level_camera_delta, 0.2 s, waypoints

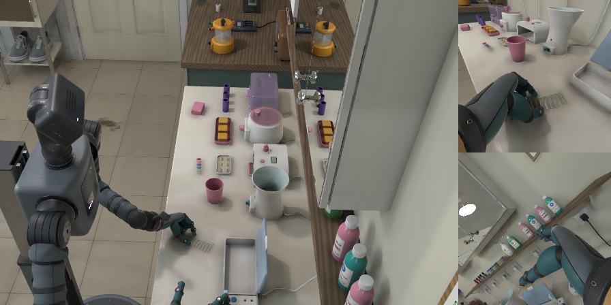R -42 999 611, 44 -2 90, 87 -23 -44, 96, tips 15 -12 123, 21 106 124, 4 106 125, -13 107 122, -28 104 102. L -108 1381 1062, 56 78 -26, -42 0 -91, 16, tips 16 -25 125, 16 -67 125, 6 -44 67, -10 -40 60, -21 -40 54. Camera 1396, 1 68 74, 100 -2 0

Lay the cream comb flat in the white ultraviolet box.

R500500500500500500500 L500485500500500500485t500483496i502516495m500500498r500499498l500499499
